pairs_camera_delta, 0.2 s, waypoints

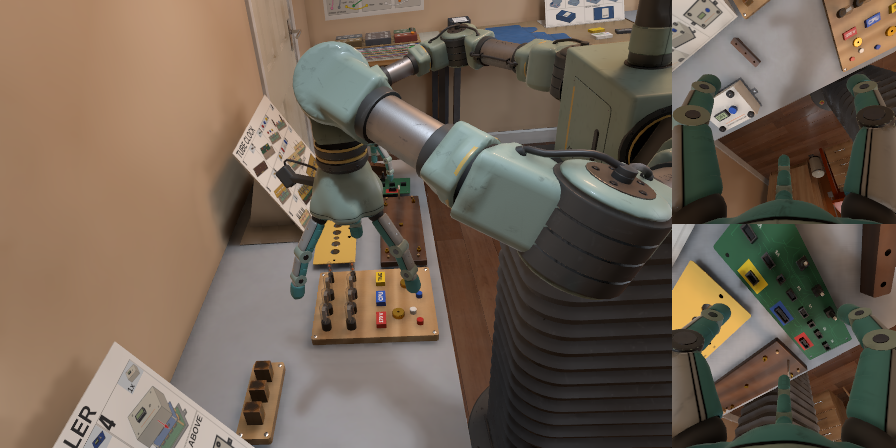R 95 -153 1408, 12 83 54, 95 -24 17, 128, tips 0 -72 147, 62 36 147, -62 36 147. L 25 54 648, 12 83 54, 5 -55 83, 142, tips 0 82 147, 71 -41 147, -71 -41 147. Base. Camera 732, -11 -83 -54

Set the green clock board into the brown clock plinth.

R: position x=-3 y=-1 z=+8 rotation rx=-0.4 ry=-2.4 rz=-1.7 grip=+8 thumb thumb_x=+0 thumb_y=-4 thumb_z=+0 index index_x=+4 index_y=+2 index_z=+0 middle middle_x=-2 middle_y=+1 middle_z=+0 | L: position x=+0 y=+0 z=+0 | base forward=+0 left=+0 turn_left=+0.0
